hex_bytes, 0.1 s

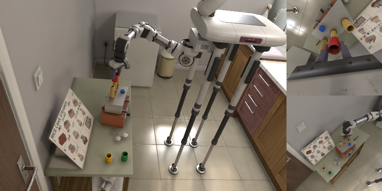R -77 772 1131, -11 99 8, -60 0 -80, 37. Base. Camera 1113, 8 62 78, 99 -12 0

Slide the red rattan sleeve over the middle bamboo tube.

7F37FE81E7F987780FAF1800800800
